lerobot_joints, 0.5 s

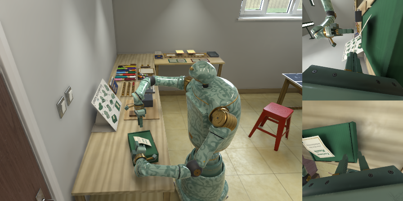R joints 99 35 -87 101 123 -97 89, 503 -96 133, 0 22 -98, 12 -97 -22, 30. L joints 43 15 -12 74 138 -99 -154, 560 82 128, 1 -100 0, 29 0 -96, 0. Torso joints 258. Base. Camera 680 1027 990, -19 -84 -50, -98 22 0
{"right_j1.pos": 98.8, "right_j2.pos": 34.7, "right_j3.pos": -86.7, "right_j4.pos": 101.4, "right_j5.pos": 123.1, "right_j6.pos": -96.6, "right_j7.pos": 88.6, "right_grip.pos": 27, "left_j1.pos": 42.7, "left_j2.pos": 15.3, "left_j3.pos": -12.4, "left_j4.pos": 74.1, "left_j5.pos": 138.3, "left_j6.pos": -98.8, "left_j7.pos": -153.8, "left_grip.pos": 0, "t1.pos": 257.6, "forward.pos": 0.0, "left.pos": 0.0, "turn_left.pos": 0.0}

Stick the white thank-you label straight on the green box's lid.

{"right_j1.pos": 98.8, "right_j2.pos": 32.5, "right_j3.pos": -87.6, "right_j4.pos": 98.8, "right_j5.pos": 122.8, "right_j6.pos": -95.3, "right_j7.pos": 93.0, "right_grip.pos": 27, "left_j1.pos": 42.7, "left_j2.pos": 15.3, "left_j3.pos": -12.5, "left_j4.pos": 74.3, "left_j5.pos": 138.3, "left_j6.pos": -98.7, "left_j7.pos": -153.7, "left_grip.pos": 0, "t1.pos": 257.7, "forward.pos": -0.1, "left.pos": -0.1, "turn_left.pos": 0.0}
